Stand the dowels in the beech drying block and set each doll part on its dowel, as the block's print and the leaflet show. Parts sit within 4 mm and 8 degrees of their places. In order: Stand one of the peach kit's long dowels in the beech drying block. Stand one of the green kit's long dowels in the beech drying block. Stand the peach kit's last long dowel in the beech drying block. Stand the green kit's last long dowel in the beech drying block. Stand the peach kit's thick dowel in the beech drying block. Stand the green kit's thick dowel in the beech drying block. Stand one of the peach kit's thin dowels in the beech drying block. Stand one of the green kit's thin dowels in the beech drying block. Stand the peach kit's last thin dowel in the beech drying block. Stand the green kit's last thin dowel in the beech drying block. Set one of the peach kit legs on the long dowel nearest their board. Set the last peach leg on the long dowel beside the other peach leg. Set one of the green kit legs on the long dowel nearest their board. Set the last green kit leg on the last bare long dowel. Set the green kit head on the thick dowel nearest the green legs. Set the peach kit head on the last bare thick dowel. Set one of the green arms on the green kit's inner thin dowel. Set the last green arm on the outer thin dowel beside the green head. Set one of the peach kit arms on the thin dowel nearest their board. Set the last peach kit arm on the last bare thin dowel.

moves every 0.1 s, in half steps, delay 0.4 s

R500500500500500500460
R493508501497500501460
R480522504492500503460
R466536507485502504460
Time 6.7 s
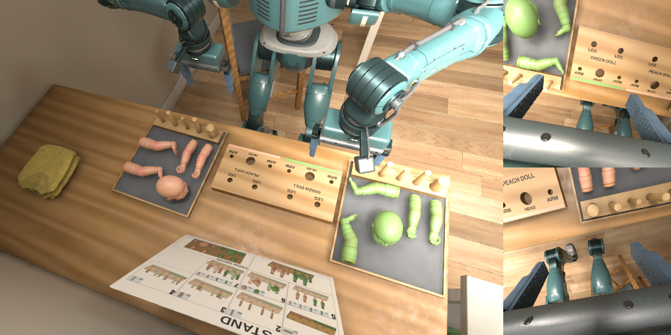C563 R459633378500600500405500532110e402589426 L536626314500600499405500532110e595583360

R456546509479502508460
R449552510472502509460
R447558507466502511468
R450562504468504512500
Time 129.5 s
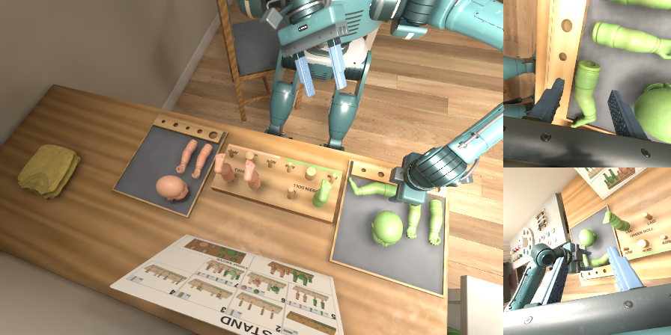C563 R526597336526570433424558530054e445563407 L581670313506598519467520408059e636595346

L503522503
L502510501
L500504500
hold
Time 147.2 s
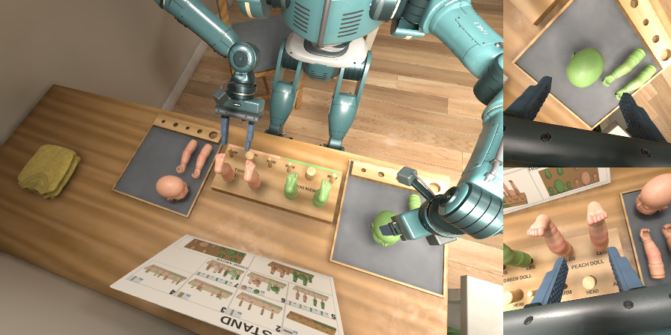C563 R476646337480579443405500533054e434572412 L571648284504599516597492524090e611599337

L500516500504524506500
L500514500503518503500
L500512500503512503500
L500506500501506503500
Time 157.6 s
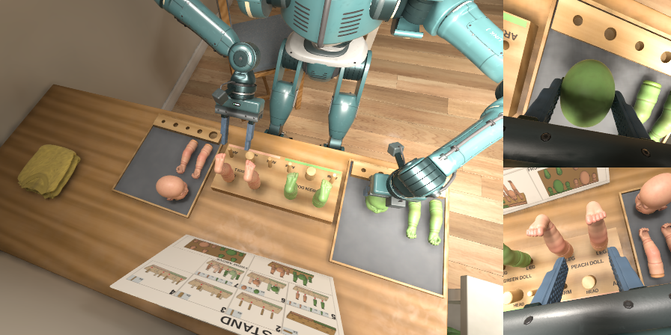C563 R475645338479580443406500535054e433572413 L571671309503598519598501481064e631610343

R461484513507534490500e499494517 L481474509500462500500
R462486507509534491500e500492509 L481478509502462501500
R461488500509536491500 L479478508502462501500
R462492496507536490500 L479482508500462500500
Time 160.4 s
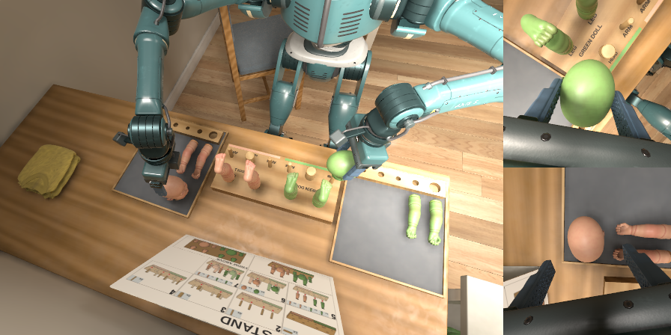C563 R428654322478598502508500600091e441588394 L543647321479598497491501600064e627596342

L481498509500462500500
L483500508500462500500
L483500508500462500500
L483502508500462500500e475484497
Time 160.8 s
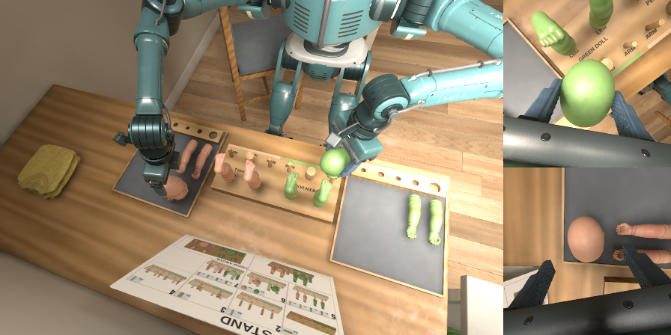C563 R428654322478598502508500600091e441588395 L539646323480598492467501594064e623593341

L481504507500462500500
L481504507502462501500
L483506508502462501500
L485508509500462500500
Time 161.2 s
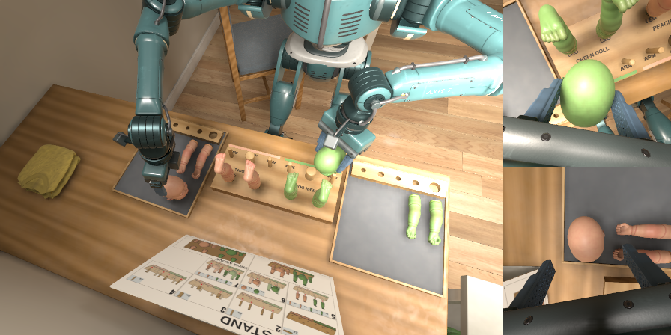C563 R428654322478598502508500600091e441588395 L534646325484598486438501579064e618592340

L486512507499464502500
L486514507499466502500
L489516506500472500500
L492516503500478500500
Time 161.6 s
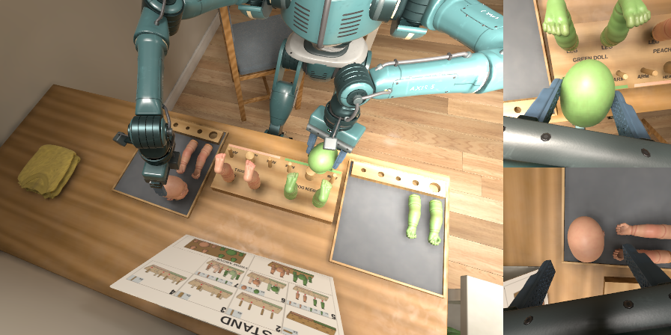C563 R428654322478598502508500600091e441588395 L530647326488598483418500558064e612589339

L497520501500488500500
L499522502500496500500
L499514502
hold
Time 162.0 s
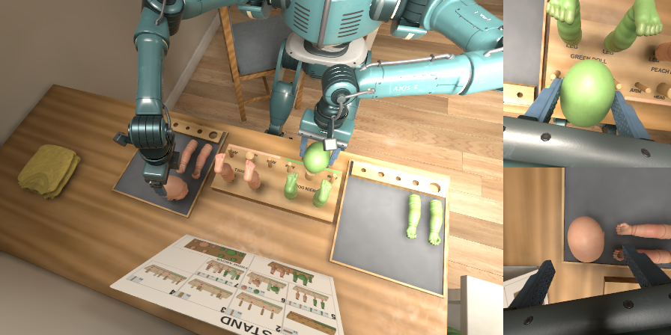C563 R428654322478598502508500600091e441588395 L528650328492598480407500536064e607590339

hold
L500500500
L500504500
L500510500e497496501
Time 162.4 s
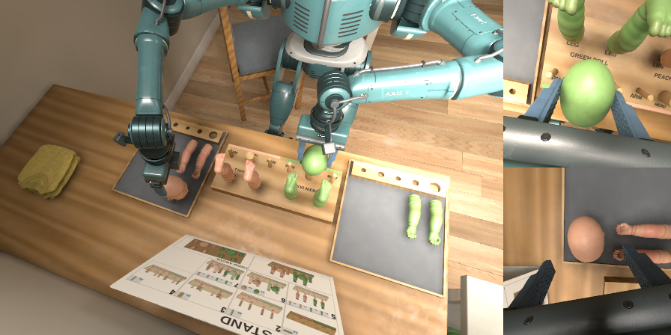C563 R428654322478598502508500600091e441588395 L527654328493598480405500530064e605591338

L500512500
L500510500
L502512501
L500512500
L500510500
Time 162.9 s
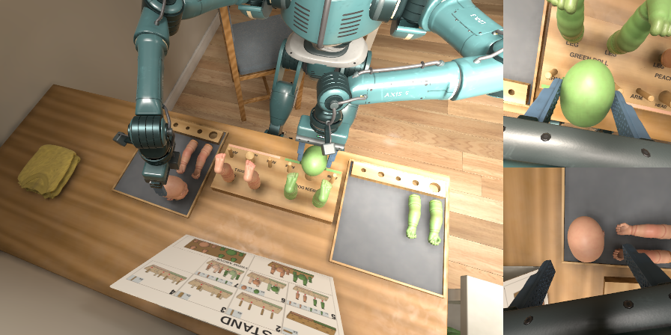C563 R428654322478598502508500600091e441588395 L527655328493598480405500531064e605591338

L500510500
L500512500
L500512500
L500512500
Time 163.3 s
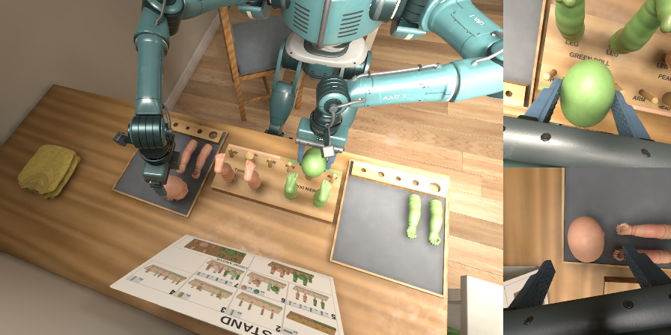C563 R428654322478598502508500600091e441588395 L527658328493598479405500531064e605592338

L500510500
L500510500
L500506500
hold
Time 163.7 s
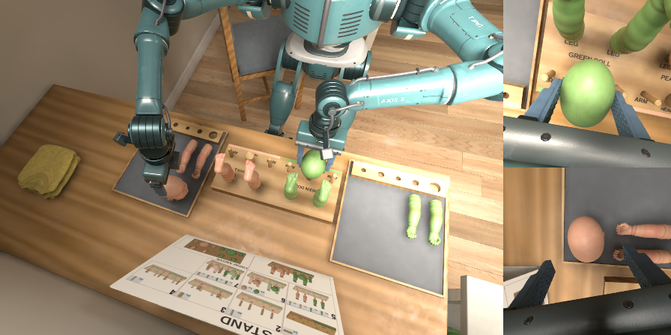C563 R428654322478598502508500600091e441588395 L527660328493598480405500531064e605593338

L500500500
hold
L500500500500500500521
hold
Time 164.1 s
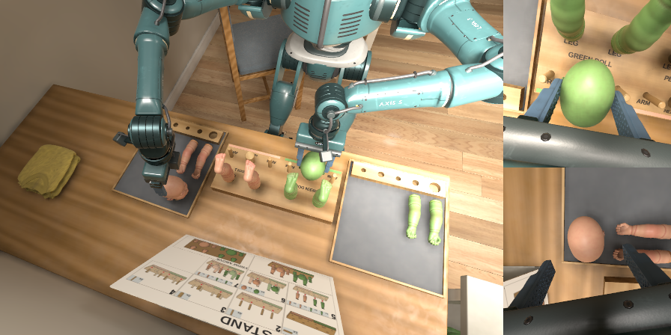C563 R428654322478598502508500600091e441588395 L527662328493598480405500531064e605595338

hold
hold
R498502499
R496514500 L501488503
R494530499500502500500 L502474505
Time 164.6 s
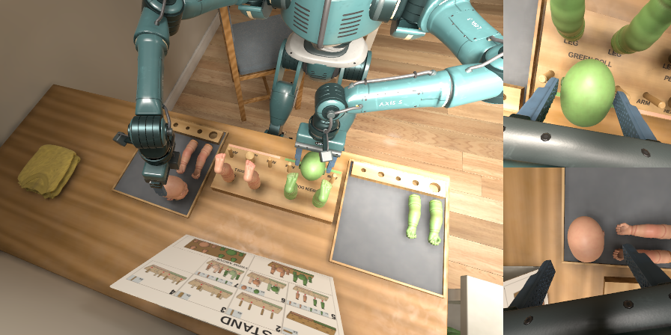C563 R428654322478598502508500600091e441588395 L527662328493598480405500531078e605595338

R489546500500504500500 L503458508
R487558499501504498500 L504448511
R487556499 L502452510
R489548500 L501464507
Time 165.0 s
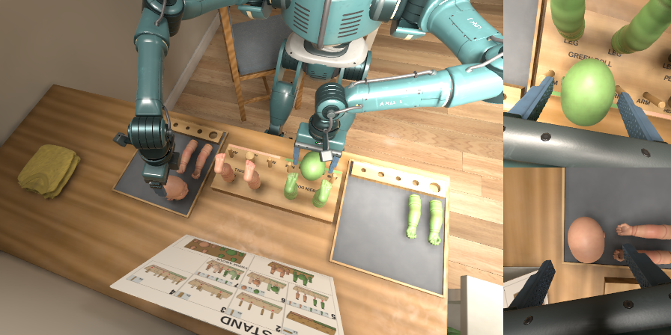C563 R428655322478598502508500600091e441589394 L527661328493598480405500531085e605594338

R493536501e496524500 L502480505
R496526500e496522500
R497514501 L500498500
hold
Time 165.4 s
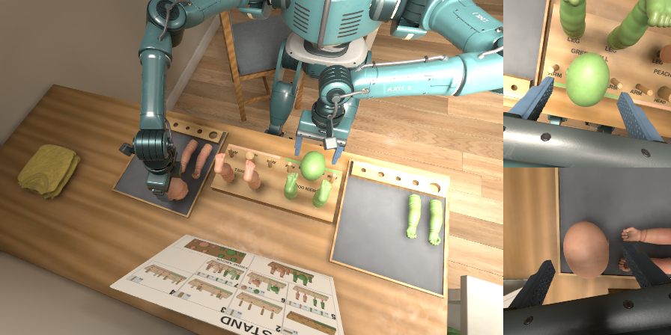C563 R425666321479598503510499599091e441596393 L528651330493598479405500531085e606590339

hold
hold
R500500500500500500460
R500500500500500500460
